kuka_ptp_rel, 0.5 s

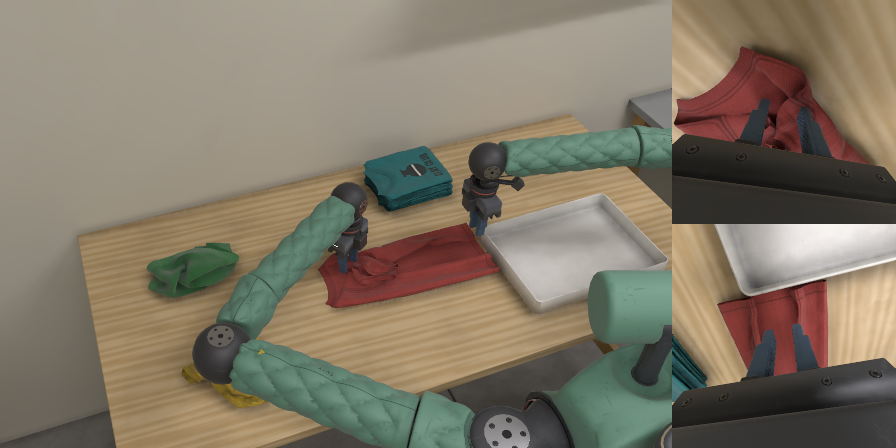R joints 106 36 -97 111 102 -87 -15, 693 -57 107, 0 0 -100, -100 0 0, 22. L joints 93 51 -91 105 91 -91 -90, 770 256 22, 0 0 -100, 58 -82 0, 36. Torso joints 464. Base. Camera -450 739 1389, 68 -25 -68, -35 -94 -1

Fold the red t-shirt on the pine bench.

L: PTP_REL {A1 -0.09, A2 0.40, A3 0.05, A4 0.28, A5 -0.02, A6 0.01, A7 -0.16}
L: GRIP(0.2)
